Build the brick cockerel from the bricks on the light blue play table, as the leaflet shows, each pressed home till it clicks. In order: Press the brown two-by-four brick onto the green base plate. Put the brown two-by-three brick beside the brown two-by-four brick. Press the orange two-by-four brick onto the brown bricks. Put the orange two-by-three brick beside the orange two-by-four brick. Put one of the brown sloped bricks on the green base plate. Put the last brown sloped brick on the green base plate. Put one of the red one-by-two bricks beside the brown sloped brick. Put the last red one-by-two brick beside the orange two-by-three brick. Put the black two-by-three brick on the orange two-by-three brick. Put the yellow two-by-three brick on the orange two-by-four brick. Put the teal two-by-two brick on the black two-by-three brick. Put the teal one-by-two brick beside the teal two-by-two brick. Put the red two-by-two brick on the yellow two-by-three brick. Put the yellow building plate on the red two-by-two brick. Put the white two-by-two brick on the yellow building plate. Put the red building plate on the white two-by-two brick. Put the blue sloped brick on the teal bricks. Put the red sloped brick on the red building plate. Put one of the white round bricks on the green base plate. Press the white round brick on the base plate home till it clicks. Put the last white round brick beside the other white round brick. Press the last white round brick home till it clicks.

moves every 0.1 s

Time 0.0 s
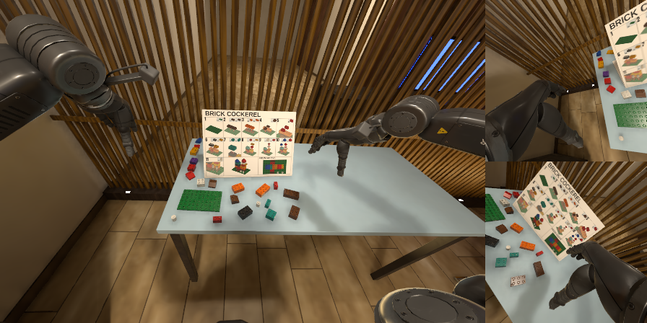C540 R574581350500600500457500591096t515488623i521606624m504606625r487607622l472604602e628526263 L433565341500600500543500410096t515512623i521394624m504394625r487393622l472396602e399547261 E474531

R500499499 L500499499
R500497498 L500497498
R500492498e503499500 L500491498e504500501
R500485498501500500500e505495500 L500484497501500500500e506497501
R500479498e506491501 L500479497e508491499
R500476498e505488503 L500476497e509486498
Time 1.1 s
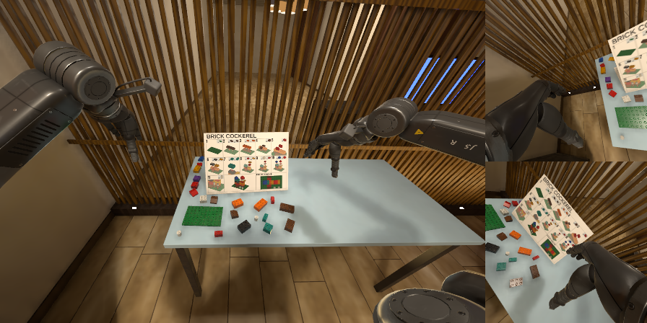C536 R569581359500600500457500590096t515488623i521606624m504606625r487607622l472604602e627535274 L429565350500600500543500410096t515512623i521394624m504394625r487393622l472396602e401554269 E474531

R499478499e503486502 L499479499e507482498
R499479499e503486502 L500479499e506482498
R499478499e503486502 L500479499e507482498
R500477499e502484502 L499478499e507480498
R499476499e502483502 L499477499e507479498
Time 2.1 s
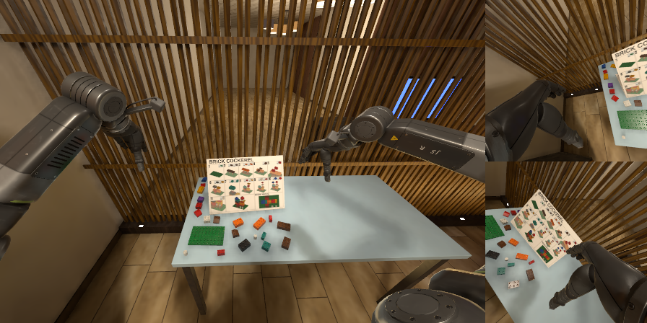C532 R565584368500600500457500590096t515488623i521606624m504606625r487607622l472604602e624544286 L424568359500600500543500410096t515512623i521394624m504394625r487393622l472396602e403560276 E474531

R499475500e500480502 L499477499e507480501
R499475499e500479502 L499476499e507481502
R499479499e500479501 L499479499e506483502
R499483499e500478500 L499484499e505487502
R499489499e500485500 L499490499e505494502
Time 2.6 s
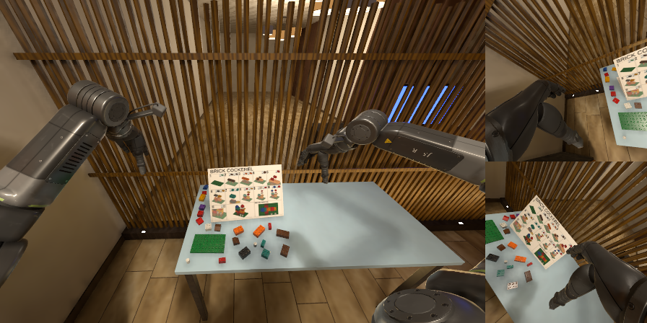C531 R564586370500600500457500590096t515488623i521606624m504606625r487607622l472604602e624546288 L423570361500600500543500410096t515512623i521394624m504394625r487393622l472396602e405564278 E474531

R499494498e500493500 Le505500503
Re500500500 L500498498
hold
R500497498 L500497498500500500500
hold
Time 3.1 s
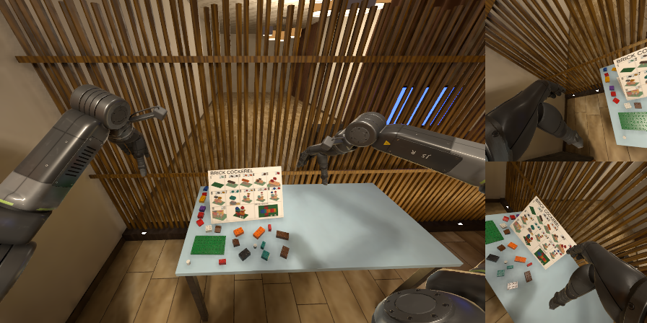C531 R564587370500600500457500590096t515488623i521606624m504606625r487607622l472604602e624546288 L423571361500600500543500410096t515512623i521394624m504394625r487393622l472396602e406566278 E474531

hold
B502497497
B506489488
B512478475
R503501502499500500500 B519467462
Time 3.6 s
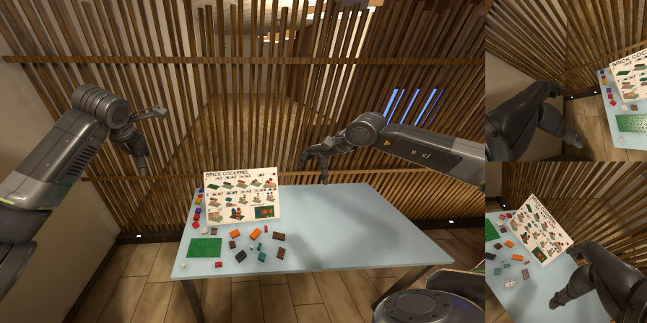C531 R564586371500600501457499590096t515488623i521606624m504606625r487607622l472604602e626546290 L424571361501600500543500410096t515512623i521394624m504394625r487393622l472396602e408566281 E475531

B524458452
L504500505 B527451445
B528448442
B528448441
B526451443
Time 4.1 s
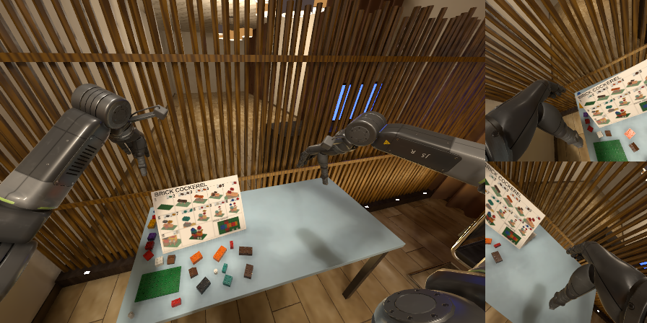C532 R564587370500600499457501590096t515488623i521606624m504606625r487607622l472604602e624546287 L423571361500600499543499410096t515512623i521394624m504394625r487393622l472396602e406565277 E474531

B523456449
B520463458
B515473469
B509485482
hold
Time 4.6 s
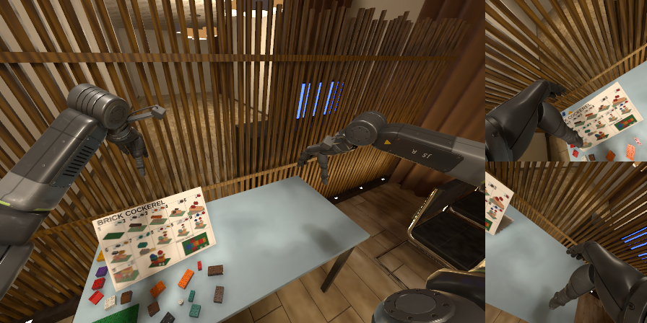C532 R563587369500600499457500590096t515488623i521606624m504606625r487607622l472604602e623546286 L422571360500600499543500410096t515512623i521394624m504394625r487393622l472396602e404566277 E474531

hold
hold
hold
hold
hold
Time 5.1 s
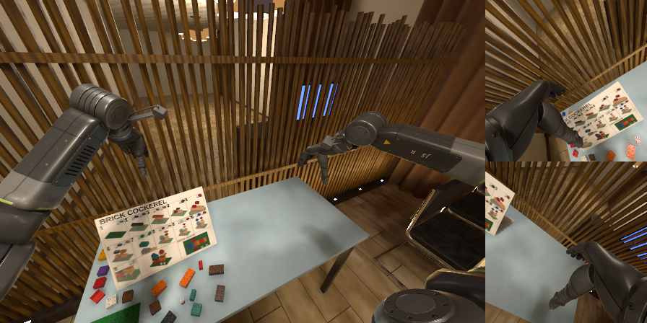C531 R564587371500600500457500590096t515488623i521606624m504606625r487607622l472604602e624546289 L423571361500600500543500410096t515512623i521394624m504394625r487393622l472396602e406566279 E475531

hold
hold
hold
hold
hold
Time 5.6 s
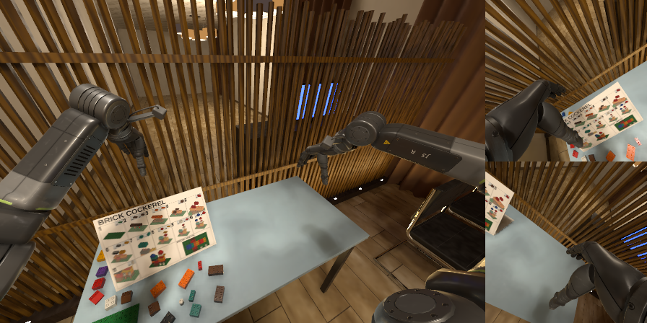C531 R564587370500600500457500590096t515488623i521606624m504606625r487607622l472604602e624546288 L423571361500600500543500410096t515512623i521394624m504394625r487393622l472396602e406566279 E474531

hold
Li499500500m500513500r500505501
Li497500500m500539491r500528499l501515506
Li495500500m501556468r501559478l505546502
Li495500500m502544454r502557452l507562477
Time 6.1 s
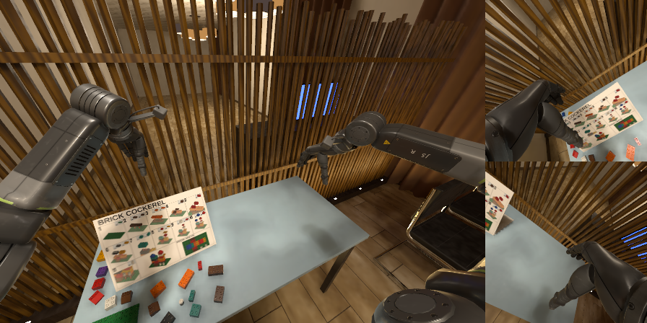C531 R564587370500600500457500590096t515488623i521606624m504606625r487607622l472604602e624546288 L423571361500600500543500410082t515512623i518395624m504436613r487429618l474417609e406566278 E474531

Lm502521462r503531449l505545454
Lm501505481l502516461
Ll500500480
Lm500500498
Lr500500499 E501500
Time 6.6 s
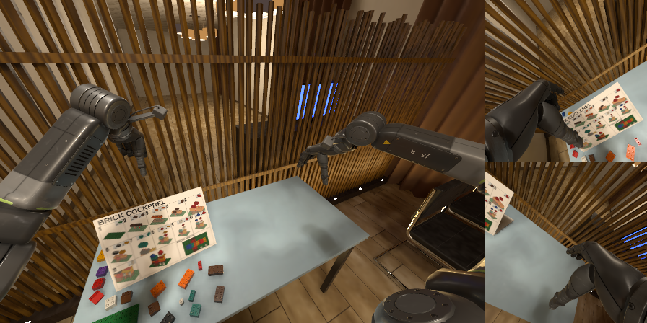C531 R564587370500600500457500590096t515488623i521606624m504606625r487607622l472604602e624546288 L423571361500600500543500410072t515512623i515395624m506457575r490460567l478461561e406566278 E474531

Ll501500498 E514508
E541523
E570540
E588550
E584548
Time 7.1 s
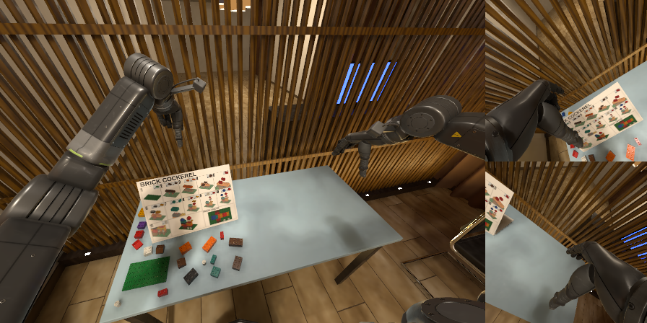C539 R595584352500600500480500598096t515488623i521606624m504606625r487607622l472604602e634543258 L457568376500600500520500402072t515512623i515395624m506457574r490460566l479461560e420563300 E488539

E559534
hold
hold
hold
hold
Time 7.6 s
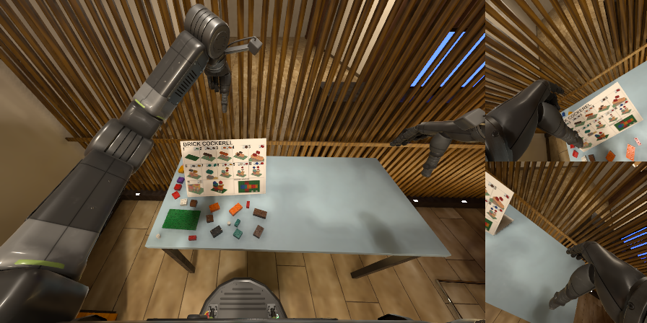C546 R618582332500600500500500600096t515488623i521606624m504606625r487607622l472604602e637541232 L487566383500600500500500400072t515512623i515395624m506457574r490460566l479461560e436560316 E500546

hold
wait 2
L502506495500501500500t500498501i500506502e495501499
L505515490500502500500t500493502i500513502e489504498
L509527486500503500500t500488501i500516501e484507497
L511537483500503500500t500487501i500511500e488516497
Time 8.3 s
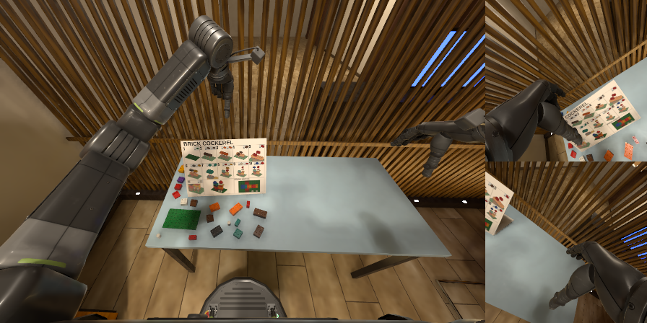C546 R618582331500600500500500600096t515488623i521606624m504606625r487607622l472604602e637541232 L490572381500600500498500400059t515506625i515408626m506457574r490460566l479461560e432562316 E500546

L514547480500504500500i500510500e491529495
L516554478500505499500i500512500e495536494
L517557477500506499500t500496499i500511500e495537492
L517557477500506500500t500493499i500504500
L517558477500505500500t500491500i500503500
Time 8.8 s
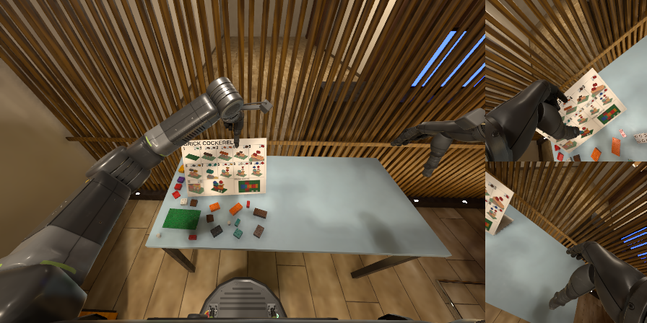C546 R619582331500600500500500600096t515488623i521606624m504606625r487607622l472604602e637541232 L497595371500600500490500400040t515495625i515423626m506457574r490460566l479461560e429578312 E500546

L517558477500505500500t500491500
L517559477500505500500t500499500i500505500
L517558477500505499500t501487498i502517497m500500498r500500498l500500498e502530487
L517559477500505499500t500497500i500500499m500499500r501500500l501500500
L517559478500505500500t500499500i500496500m500500501l500500501
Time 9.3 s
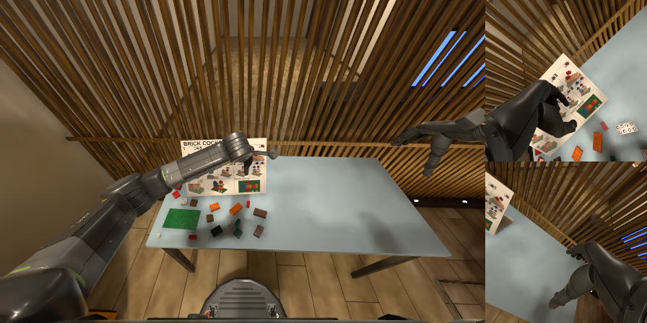C546 R618582331500600500500500600096t515488623i521606624m504606625r487607622l472604602e637541232 L507628359500600500481500402020t516480624i516434624m506456573r490460565l479461559e429595306 E500546

L517558478500505500500t499501500i499491501m500500501r500500501l500500501
L516559478500505500500
L516559479500505500500e509524484
L516558479500505499500e511522484
L514553481500504499500e512520485
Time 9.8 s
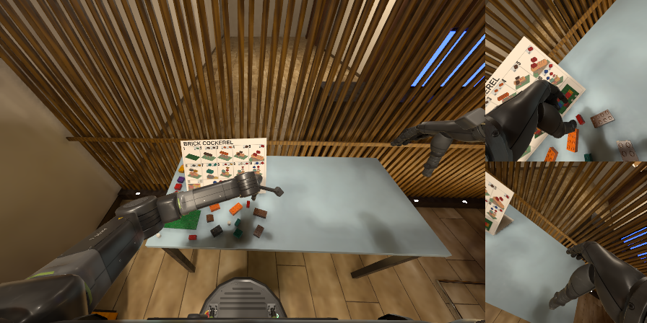C546 R618582331500600500500500600096t515488623i521606624m504606625r487607622l472604602e637541232 L515656350500600500473500404025t515481624i515425625m506456574r490460566l479461560e434608298 E500546

L512547484500503500500e512518486
L509537488501503500500e512514489
L506528491e508510491
L502515495
hold
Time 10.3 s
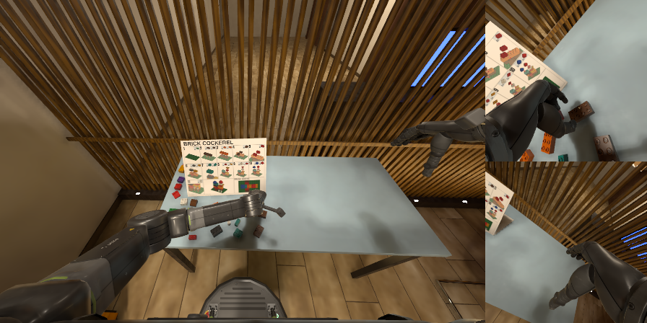C546 R618582332500600500500500600096t515488623i521606624m504606625r487607622l472604602e637541232 L520676343500600500468500405025t515481624i515425625m506456574r490460566l479461560e438615293 E500546

hold
L499499500
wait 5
L499498500
hold
hold
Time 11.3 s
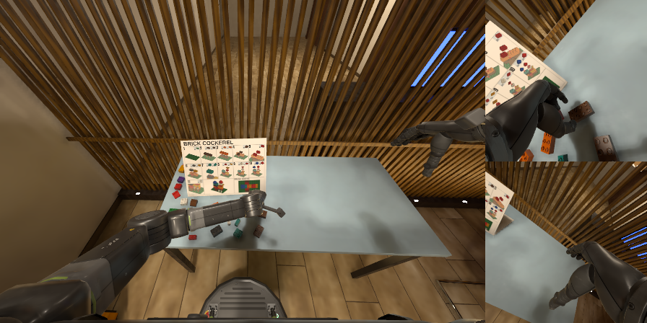C546 R618582331500600500500500600096t515488623i521606624m504606625r487607622l472604602e637541232 L520676343500600500468500405025t515481624i515425625m506456574r490460566l479461560e439615293 E500546

hold
L503509500499501500500
L507519500499502500500
L507524499
L503522500t500497500i500502500
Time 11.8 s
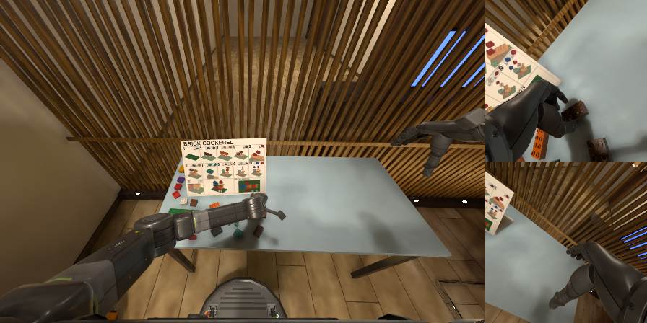C546 R618582331500600500500500600096t515488623i521606624m504606625r487607622l472604602e637541232 L523683343500600499467499406025t515481624i515425625m506456574r490460566l479461560e442616291 E500546

L500515500t500495500i500504500
L499508499i500504500
Lt500496500i500504500
Lt500497500i500504500
Lt500497500i500504500
Lt500495499i500505499
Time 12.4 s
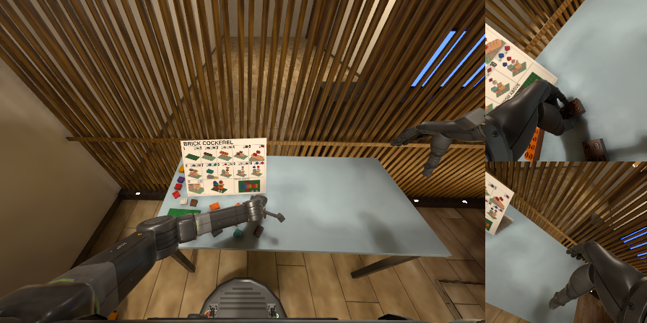C546 R618582331500600500500500600096t515488623i521606624m504606625r487607622l472604602e637541232 L523687343500600499467499406017t515475624i515431625m506456574r490460566l479461560e444617290 E500546

L499499500t502481494i503519494m500500497r500500497l500500498
L499495500t504468488i505532487l501500497
L498487500t504465485i505535484m500500497r500500497
L494481500t504464485i506536484m500500497r500500497l501499497
L486480499501499500500t504465485i506535484m500500497r500500497
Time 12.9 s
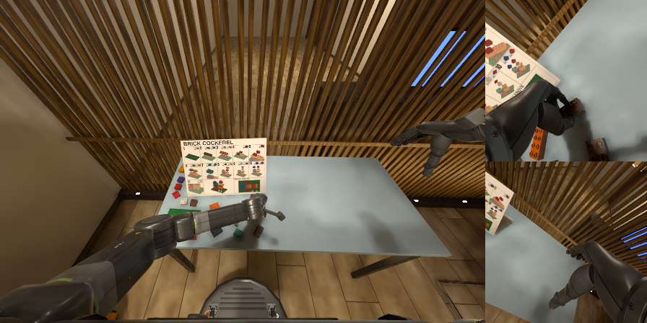C546 R618582331500600500500500600096t515488623i521606624m504606625r487607622l472604602e637541232 L522683343500600500467499406013t515472624i516433625m506456570r490460562l479461556e442616291 E500546

L475482498502498500500t504467487i505533486m500500497r500500497l500500498e474495502
L462484497502497501500t503471489i505529489m500500497r500500497l500500498e464495499
L450487496503496502500t502476492i504524492m500500497l500500498e457495494
L442490495503495502500t502480494i503520494m500500497r500499497l500499498e451495488
L437492495503495502500t501483495i502517495m500500497l500499498e449493484
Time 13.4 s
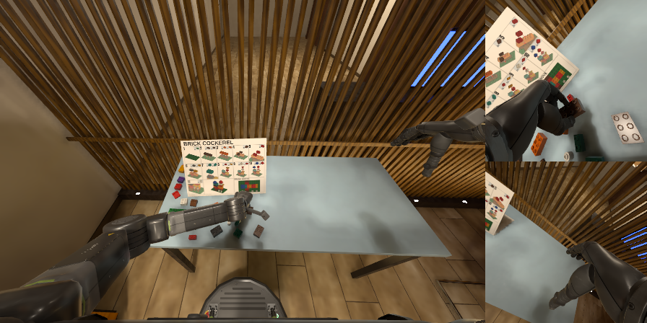C546 R618582331500600500500500600096t515488623i521606624m504606625r487607622l472604602e637541232 L505676342498600504471503404014t515473624i515432625m506456566r490460559l479460553e422614289 E500546

L435495494504495502500t501485496i502515496m500499498e449491481
L434497494504495503500t501486496r499499499l500499499e451488479
L434498494504495503500t502483495i503518495m500499499e454486477
L435499495503495502500t502478493i503522493r500498499e456484476
L435501495503495502500t502475492i503525491e459483475
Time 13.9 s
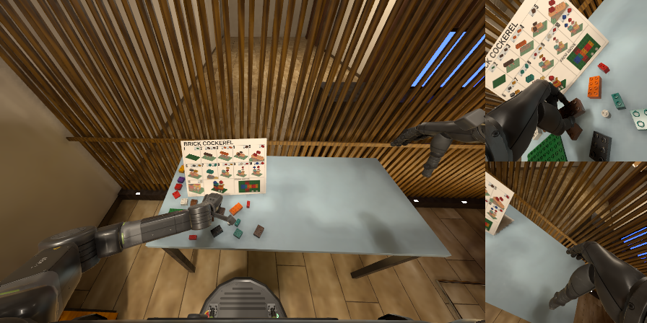C546 R619582332500600500500500600096t515488623i521606624m504606625r487607622l472604602e638541232 L473674340494599510480508402015t515473624i516432625m506455563r490458556l478459551e398608278 E500546

L435502495504495503500t502474491i504526490e463482474
L435502495504495503500e466480473
L437503495503495503500t502475492i504525492e470480474
L439505495503495503500e474481476
L445506495503496503500e480483479
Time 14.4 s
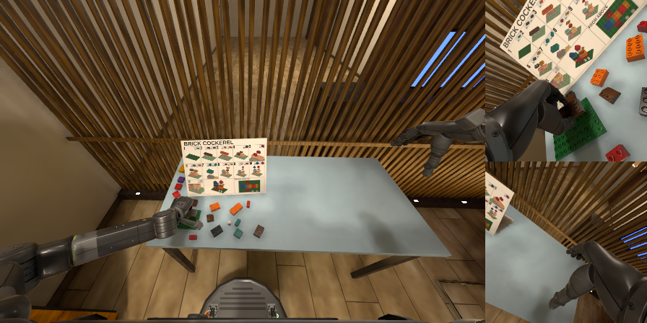C546 R619582332500600500500500600096t515488623i521606624m504606625r487607622l472604602e638541232 L440675337488598515488514402014t515473624i515433625m506455563r490457556l478458551e381598265 E500546

L456506497502497502500t503478493i504521493
L467508498501498501500t502482495i503518494
L480511499501498501500t502485496i503515495
L490510499t501486496i502514496
Lt501485496
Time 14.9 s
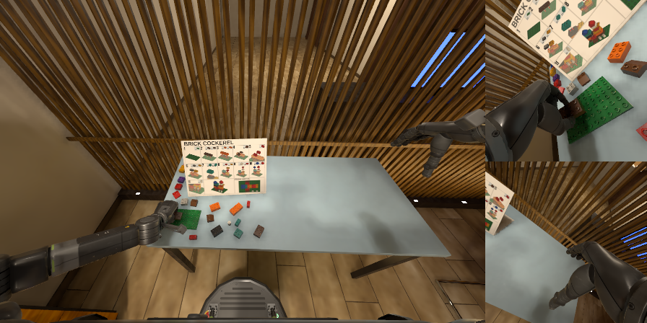C546 R619582332500600500500500600096t515488623i521606624m504606625r487607622l472604602e638541232 L423680336484597518492516402015t515474624i516432625m506455563r490457556l478458551e378595259 E500546

L499501500t502479494i503520494
Lt502476492i503524492
Lt502475492
Li504525491
Li504524492
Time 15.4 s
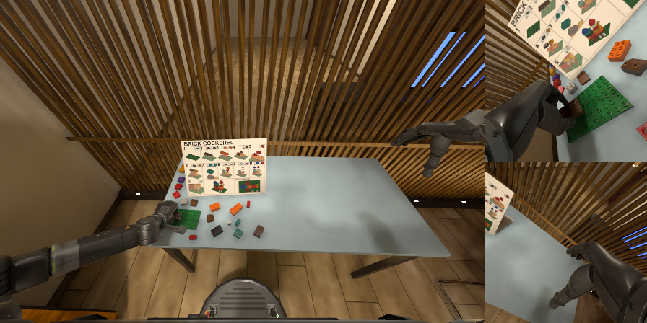C546 R619582332500600500500500600096t515488623i521606624m504606625r487607622l472604602e638541232 L422681336484597518492516402014t515473624i515433625m506455563r490457556l478458551e378596259 E500546

Lt502477493i503523493
hold
Lt503479493i504521493
Lt502482495i503519494
Lt502484496i503516495
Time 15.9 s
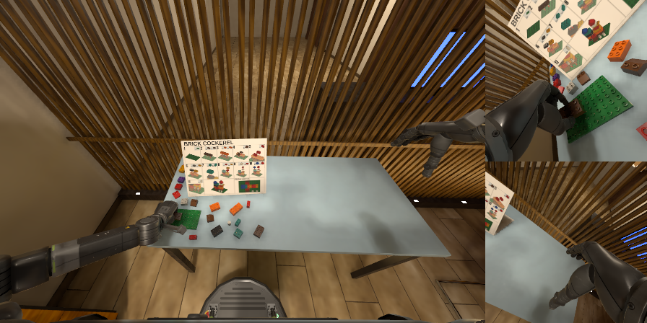C546 R619582332500600500500500600096t515488623i521606624m504606625r487607622l472604602e638541232 L422681336484597518492516402015t515473624i515433625m506455563r490457556l478458551e378596259 E500546

Lt502485496i502515496
L500500501i502514496
hold
Lt501484496i502515496
Lt502482495i503517495
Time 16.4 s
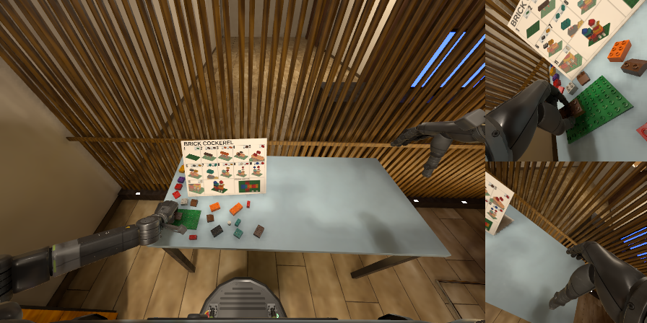C546 R619582332500600500500500600096t515488623i521606624m504606625r487607622l472604602e638541232 L422681336484597518492516402015t515474624i515433625m506455563r490457556l478458551e378596259 E500546

Li503518495
hold
L499501500t502481494i502518494
L499504500
L500508499501501501500
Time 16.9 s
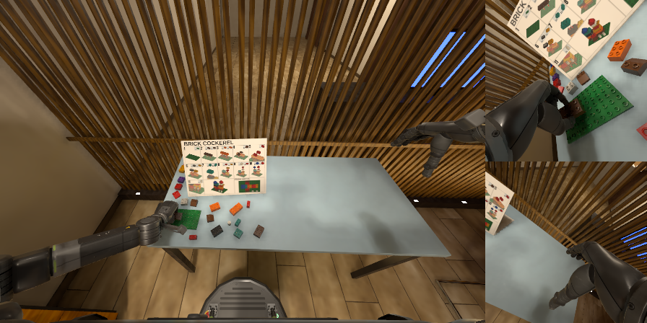C546 R619582332500600500500500600096t515488623i521606624m504606625r487607622l472604602e638541232 L422681336484597518492516402015t515473624i516433625m506455563r490457556l478458551e378596259 E500546

L500508499t502479494i503520494
L499506500t502478493i503522493
hold
L499501501
L498500501
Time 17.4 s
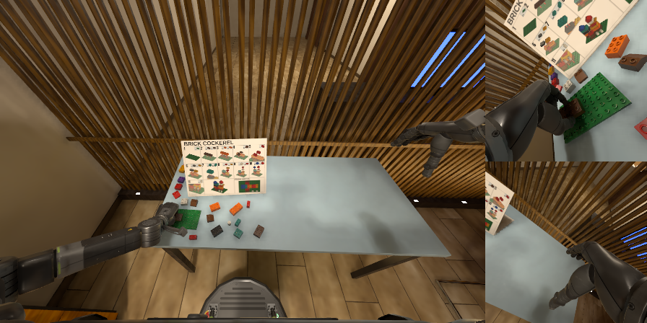C546 R619582332500600500500500600096t515488623i521606624m504606625r487607622l472604602e638541232 L422684336483597519491517402014t515473624i515433625m506455563r490457556l478458551e379598259 E500546

L497500502
L496500503499500499500t502479494i503521493
L497501505497500497500
L496502505494500495500
L496502505490500492500t502480494i503519494
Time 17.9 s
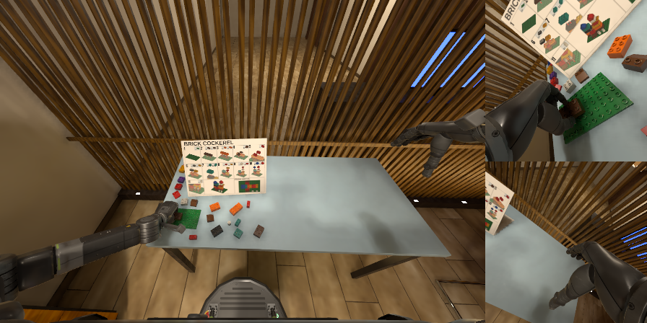C546 R619582332500600500500500600096t515488623i521606624m504606625r487607622l472604602e638541232 L421684338486598516491515401015t515473624i515433625m506455563r490457556l478458551e379596260 E500546

L495503505488500490500t502481494
L495503504489500490500t502481495
L497503503493500494500
L498505501t502475492i504524492
L499507500t504463485i506534485
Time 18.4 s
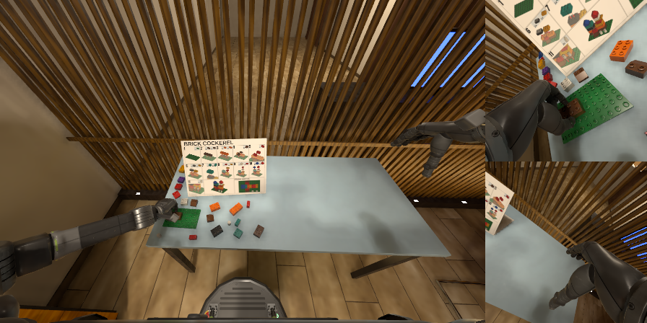C546 R619582332500600500500500600096t515488623i521606624m504606625r487607622l472604602e638541232 L420685339499600500492500400015t515474624i515433625m506455563r490457556l478458551e378592265 E500546

L499509499t504462483i506535484
L499513500i506535484
L499517500
L499516499499500500500
L499512498t504464485i505533485
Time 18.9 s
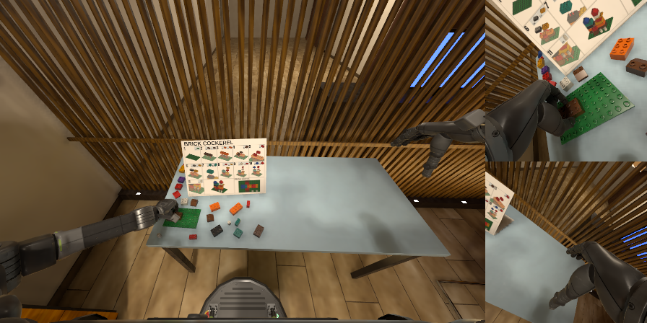C546 R619582332500600500500500600096t515488623i521606624m504606625r487607622l472604602e637541233 L420687340500600501493501400014t515474624i516434625m506455563r490457556l478458551e378593266 E500546

L499507498t503468488i504529488
L499503497t503472491i504525491
L499502498t502474492i502523492
Lt501476492i500522492
L500503498t501476493
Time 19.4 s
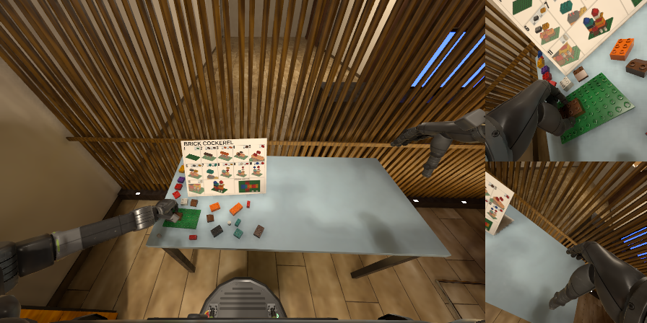C546 R619582332500600500500500600096t515488623i521606624m504606625r487607622l472604602e638541232 L420687339500600500493500400015t515474624i515434625m506455563r490457556l478458551e378593264 E500546

Lt503477494i504520494
hold
Lt501488497i501510497
L500502500t499500500i499501500
L500501500t499501500i499500500
L499500501500500500500t500502500i500499500
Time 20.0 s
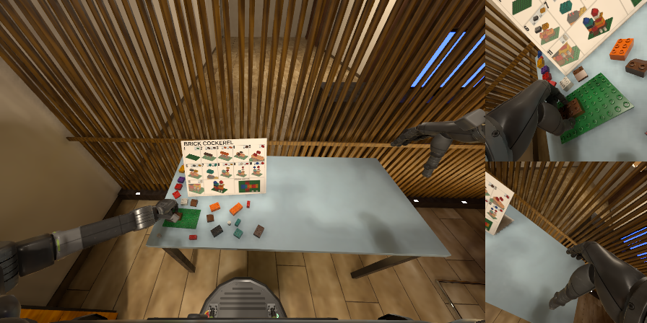C546 R619582332500600500500500600096t515488623i521606624m504606625r487607622l472604602e638541232 L420687339500600500492500400017t514476624i515432625m506455563r490457556l478458551e378593264 E500546

Lt500502499i500499499
L499499500t500502499i500498499
L500495500t500505500i500494500m500501504r500501504l500501501
L500488500t501504501m500501506l501502505
L502483500500501500500i500497501m500500506r500503504l500501504
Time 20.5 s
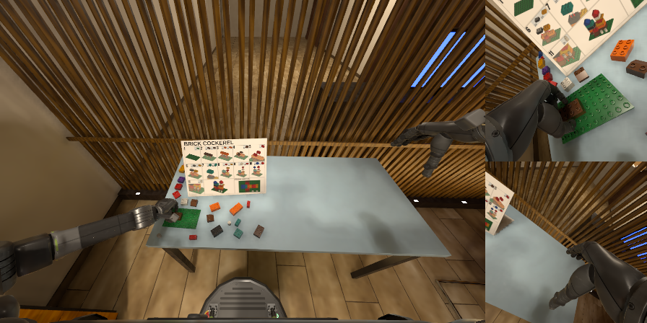C546 R619582332500600500500500600096t515488623i521606624m504606625r487607622l472604602e638541232 L420685339500600500493500400025t514481624i515427625m506456566r490458559l478460553e378592264 E500546

L506483499500503500500m500500506r500501505l500501502e494487502
L514486497500508499500t500499500m500500505r500501505l500500502
L523489496500514498500m500501504r500500504
L536491494499521497500m500500502
L548493494499528497500r500500501l500500502
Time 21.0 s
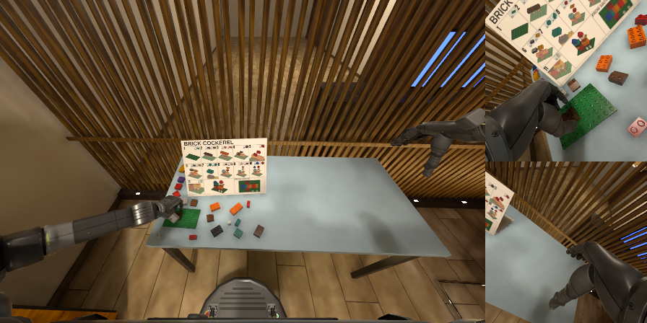C546 R619581332500600500500500600096t515488623i521606624m504606625r487607622l472604602e638541232 L429678337502600500475500403025t515481625i515426626m506457574r490460565l478460557e376587266 E500546

L558494493498533497500
L562494493498536497500
L558495494498533497500l501500501e524479549
L546496495498527497500l501501501e527476548
L537497495498522498500e530473546
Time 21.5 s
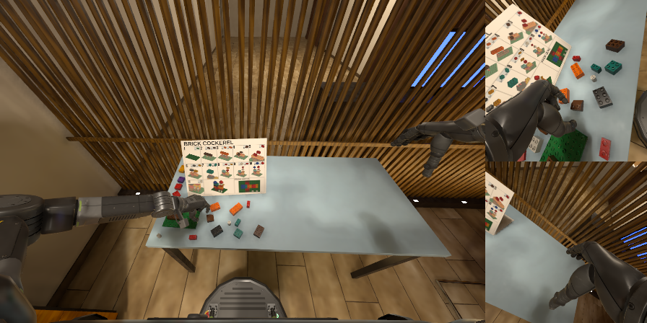C546 R619582332500600500500500600096t515488623i521606624m504606625r487607622l472604602e638541232 L458676334505600495427500431025t515481625i515426626m506456574r490460566l479461559e386580286 E500546

L534498495498520498500e538468548
L530499496499517499500e549461552
L520498499499512500500e553460545
L515498497498511500500e544472531
L515498497499510500500e529488517
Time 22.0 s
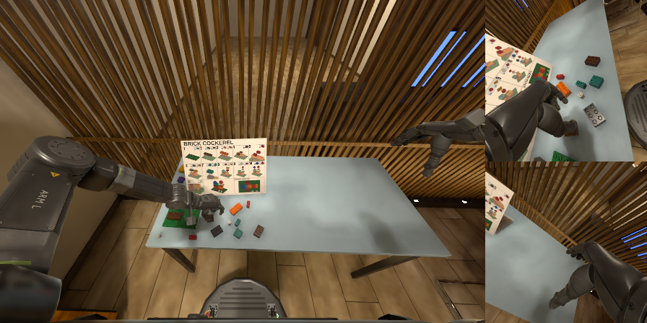C546 R619582332500600500500500600096t515488623i521606624m504606625r487607622l472604602e637541232 L471675333505600492411501454025t515481625i515426626m506456574r490460566l479461559e407563307 E500546

L516500495498510499500e520499510
L516499496499510499500e516501507
L516499497499510500500e517500507
L527499496498515500500e526503510
L544499495497525499500e547504515
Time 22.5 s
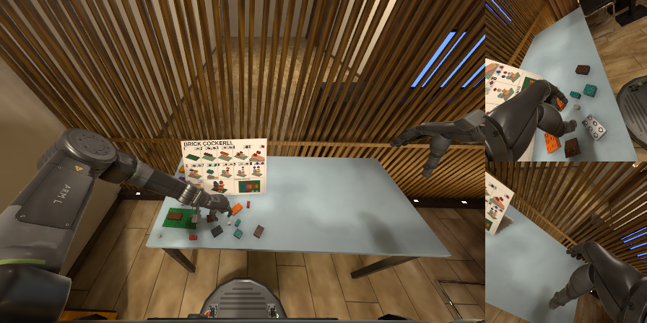C546 R619582332500600500500500600096t515488623i521606624m504606625r487607622l472604602e638541232 L481675331504599488404500472025t515481625i515426626m506456574r490460566l479461559e417563312 E500546

L560499493496534499500e563507515
L565499492496537500500e568516510
L563501491497536501500e564527503
L556501492497532501500e557532495
L546503493498527501500e551534490
